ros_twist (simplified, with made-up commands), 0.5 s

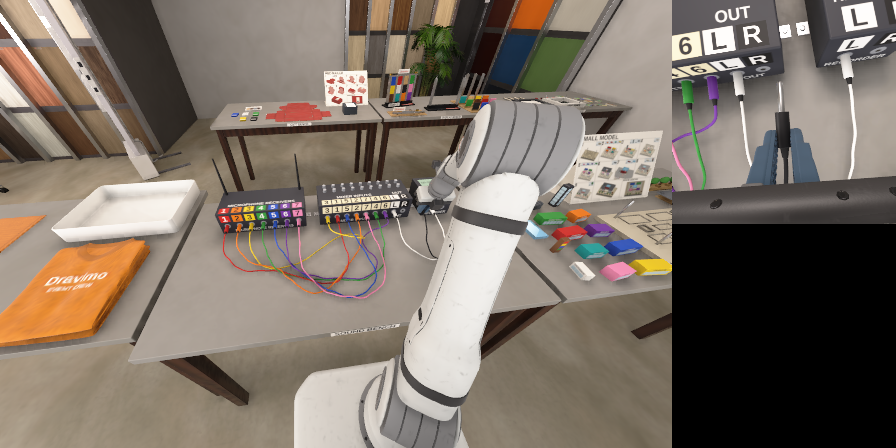R 594 -256 981, 39 -3 -92, -7 -100 0, 12. Base. Camera 6 139 1491, 73 -10 -68, -13 -99 0

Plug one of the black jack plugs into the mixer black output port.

twist: {linear: {x: 0.061, y: 0.032, z: -0.144}, angular: {x: 0.00, y: 0.13, z: 0.12}}
gripper: {position: 0.000}
cmd_vel: {linear: {x: 0.000, y: 0.000}, angular: {z: 0.000}}
